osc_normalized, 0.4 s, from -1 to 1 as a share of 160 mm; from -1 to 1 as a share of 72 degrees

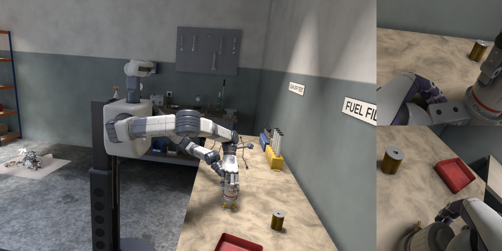R 597 -161 987, 1 1 -100, 13 -99 0, 63, tips 15 8 124, 24 85 125, 6 86 125, -10 40 66, -22 39 60. L 596 -81 901, 0 -77 -64, -100 -1 0, 28, tips 15 -26 124, 25 -69 125, 6 -69 125, -10 -43 56, -22 -42 51. Base. Camera 515 -1205 1531, -13 96 -26, 99 15 7

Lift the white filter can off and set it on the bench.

[-0.005, 0.002, 0.002, 0.000, 0.001, -0.401, -0.07, 0.000, 0.011, 0.000, 0.000, -0.057, 0.000, 0.000, -0.053, 0.000, 0.000, 0.000, 0.000, 0.000, 0.000, 0.000, 0.000, 0.000, 0.000, 0.000, 0.000, 0.000, 0.73, 0.000, 0.000, 0.000, 0.000, 0.000, 0.000, 0.000, 0.000, 0.000, 0.000, 0.000, 0.000, 0.000, 0.000, 0.000, 0.000, 0.000, 0.000]
